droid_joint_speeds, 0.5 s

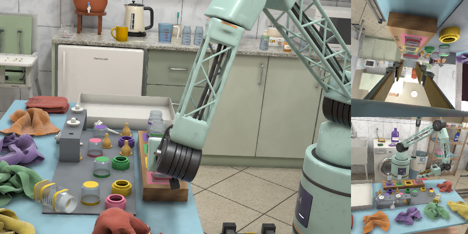R joints -36 49 112 -52 83 -16, 618 98 139, 2 -95 -31, 100 2 0, 44. Torso joints 29. Base. Camera 732 1453 683, -10 -95 -31, -99 8 8

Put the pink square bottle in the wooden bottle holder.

[-0.01, -0.03, 0.00, 0.01, 0.02, -0.02, 0.67, 0.001, 0.000, 0.000, -0.002]
